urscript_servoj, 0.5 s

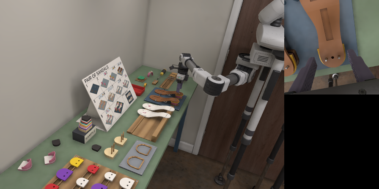R joints -71 90 86 129 -92 -93 -58, 610 43 72, 0 0 -100, 1 -100 0, 57. Torso joints 593. Base. Camera 373 1486 761, 29 -83 -47, -92 -38 11
servoj([-1.2394, 1.5744, 1.5093, 2.2507, -1.6140, -1.6185, -1.0178])
rq_move(123)
set_torso([0.593])
set_base([0.000, 0.000, 0.0000])

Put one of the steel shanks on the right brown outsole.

servoj([-1.2325, 1.5891, 1.4725, 2.2431, -1.6496, -1.6391, -1.0196])
rq_move(124)
